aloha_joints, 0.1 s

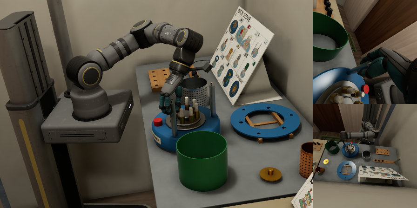R joints -44 74 -101 100 37 86 72, 389 -186 148, 1 0 -100, -66 -75 -1, 14, tips 13 26 104, 20 53 106, 5 52 105. Torso joints 487. Base. Camera 541 -1245 734, -17 87 -46, 99 13 -10
[-0.761, 1.286, -1.755, 1.745, 0.650, 1.493, 1.253, 0.18, 0.013, 0.026, 0.104, 0.020, 0.053, 0.106, 0.005, 0.052, 0.105, 0.487, 0.000, 0.000, 0.000]

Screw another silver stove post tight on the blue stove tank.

[-0.995, 1.151, -1.791, 2.026, 0.690, 1.066, 0.734, 0.26, 0.013, 0.022, 0.104, 0.020, 0.058, 0.106, 0.005, 0.057, 0.105, 0.487, 0.000, 0.000, 0.000]
